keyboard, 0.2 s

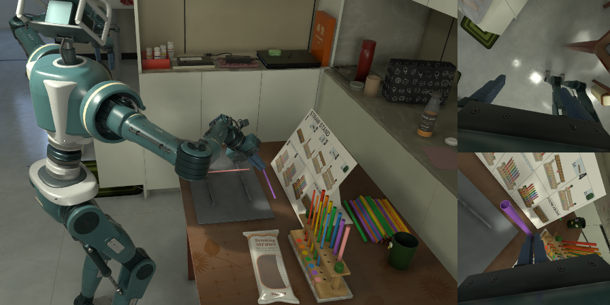R 145 792 1221, 68 73 6, 72 -64 -27, 5. L -518 670 1821, 0 100 0, 66 0 -75, 110. Base. Camera 1766, 2 52 85, 100 -4 0

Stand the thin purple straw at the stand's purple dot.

R> d22 r7 s55 i8 e8 j1 x5
